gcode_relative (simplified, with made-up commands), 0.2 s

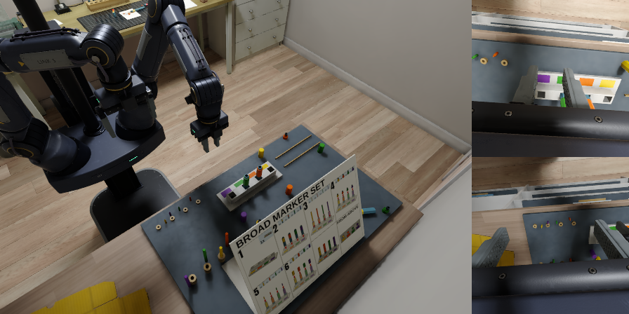R 371 68 1187, 0 0 -100, 0 100 0, 110. L 453 261 1028, 0 0 -100, 0 100 0, 31. Base. Camera 964 -59 1726, -48 40 -78, 63 78 2

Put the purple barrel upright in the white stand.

T1 G91 G1 X-0.3 Y-0.4 Z0.1
T2 G91 G1 X-0.2 Y-0.4 Z0.2
M100 (base) -3.5 17.1 -2.4
